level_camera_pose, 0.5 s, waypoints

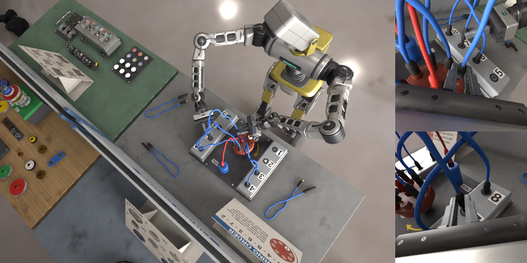R -164 1409 529, 22 46 -86, -97 0 -25, 15. L -4 1387 525, -87 50 -3, -4 0 100, 15. Base. Camera 1539, -15 92 35, 99 16 0
R459852382522546414403500475015 L499847381413550497496500600015 B500500500

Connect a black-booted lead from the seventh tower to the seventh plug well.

R459858382522546414403500475000 L499851381413550497496500600000
